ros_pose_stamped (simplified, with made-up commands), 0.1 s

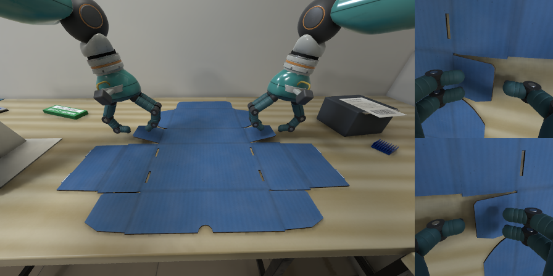R 560 -161 824, 0 18 -98, -2 98 18, 43, tips 0 -31 129, 12 29 130, -12 29 130. L 553 175 826, 1 -18 -98, -2 98 -18, 44, tips 0 31 129, 12 -30 130, -12 -30 130. Base. Head 0 34. Camera 196 0 1047, 82 0 -57, 0 -100 0
right_pose: {position: {x: 0.5601, y: -0.1612, z: 0.8241}, orientation: {x: -0.010, y: 0.996, z: 0.092, w: 0.003}}
right_gripper: {position: 0.0429}
right_thumb: {thumb_x: 0.0000, thumb_y: -0.0306, thumb_z: 0.1291}
right_index: {index_x: 0.0115, index_y: 0.0293, index_z: 0.1303}
right_middle: {middle_x: -0.0115, middle_y: 0.0293, middle_z: 0.1303}
left_pose: {position: {x: 0.5526, y: 0.1746, z: 0.8257}, orientation: {x: -0.012, y: 0.996, z: -0.091, w: 0.002}}
left_gripper: {position: 0.0438}
left_thumb: {thumb_x: 0.0000, thumb_y: 0.0309, thumb_z: 0.1293}
left_index: {index_x: 0.0115, index_y: -0.0299, index_z: 0.1304}
left_middle: {middle_x: -0.0115, middle_y: -0.0301, middle_z: 0.1303}
base: {forward: 0.0000, left: 0.0000, turn_left: 0.000}
head: {pan: 0.001, tilt: 0.601}

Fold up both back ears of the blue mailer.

right_pose: {position: {x: 0.5601, y: -0.1592, z: 0.8111}, orientation: {x: -0.010, y: 0.996, z: 0.092, w: 0.003}}
right_thumb: {thumb_x: 0.0000, thumb_y: -0.0307, thumb_z: 0.1291}
right_index: {index_x: 0.0115, index_y: 0.0296, index_z: 0.1304}
right_middle: {middle_x: -0.0115, middle_y: 0.0296, middle_z: 0.1304}
left_pose: {position: {x: 0.5546, y: 0.1726, z: 0.8137}, orientation: {x: -0.008, y: 0.996, z: -0.091, w: 0.001}}
left_gripper: {position: 0.0442}
left_thumb: {thumb_x: 0.0000, thumb_y: 0.0310, thumb_z: 0.1293}
left_index: {index_x: 0.0115, index_y: -0.0302, index_z: 0.1305}
left_middle: {middle_x: -0.0115, middle_y: -0.0304, middle_z: 0.1303}
head: {pan: 0.004, tilt: 0.601}
